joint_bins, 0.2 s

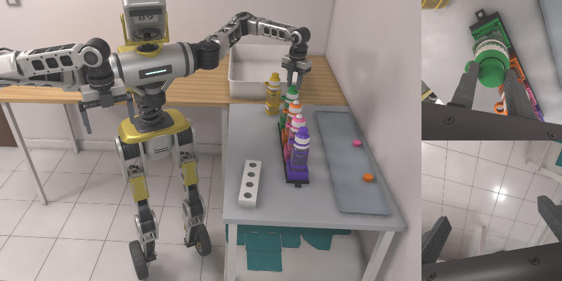R joints 133 52 -102 114 -58 99 -118, 348 -204 365, 0 0 -100, 0 100 0, 110. L joints 81 130 -78 112 -83 92 94, 142 570 222, 0 0 -100, 93 37 0, 32. Torso joints 471. Base. Camera 1237 -276 903, -75 32 -58, 40 92 -2

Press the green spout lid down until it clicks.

128 128 128 128 128 128 128 255 128 128 126 128 127 126 128 60 128 128 128 128
